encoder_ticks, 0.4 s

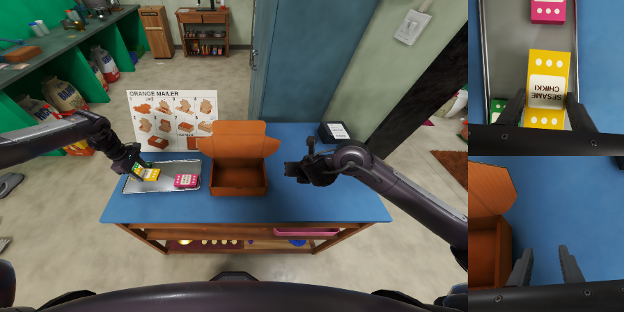R joints 33 57 -42 121 -68 -52 123, 510 -227 950, 60 -3 -80, -3 -100 2, 35. L joints 92 51 -122 63 -58 30 14, 544 389 870, -1 -27 -96, -100 6 -1, 54. Torso joints 770. Base. Head 0 50. Camera 134 1 1476, 64 0 -77, 0 -100 0
2423,2697,1575,3421,1271,1451,3447,35,3095,2627,661,2769,1383,2385,2202,54,770,0,0,2048,2047,2616

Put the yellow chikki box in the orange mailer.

2425,2696,1576,3420,1265,1452,3450,35,3145,2685,713,2920,1360,2296,2408,52,769,0,0,2048,2047,2616
